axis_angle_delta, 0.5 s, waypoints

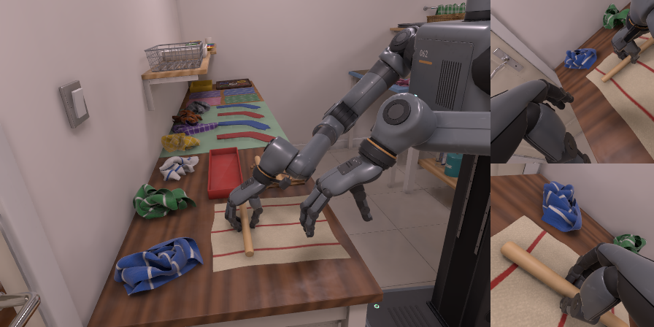R 634 51 816, 0 0 -100, 100 3 0, 20, tips 17 29 123, 25 66 124, 6 66 124, -14 67 121. L 456 269 962, -1 1 -100, -100 1 1, 96, tips 17 13 122, 29 -106 123, 6 -107 125, -18 -107 121. Base. Camera 632 783 1325, -1 -91 -41, -100 5 -8

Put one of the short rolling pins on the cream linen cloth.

right position: -0.1 0.0 0.0; rotation: -0.14 -0.74 -0.65 0.3; gripper: 3.7; thumb: 0.0 -0.9 0.0; index: 0.1 0.7 0.0; middle: 0.0 0.7 0.0; ring: -0.1 0.7 0.0
left position: 0.0 0.0 0.0
base: 0.0 0.0 0.0
